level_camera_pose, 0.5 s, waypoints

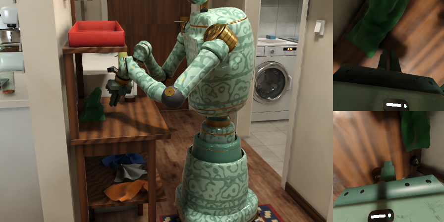R -208 447 1739, -43 90 -9, -88 -44 -16, 0. L -247 481 1563, -37 90 23, 78 16 61, 9. Base. Camera 1324, 0 31 95, 100 0 0
R448612685457590491412456484000 L438620641463590523578516561009 B500500500

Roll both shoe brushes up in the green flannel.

L431620636457590509552517584016
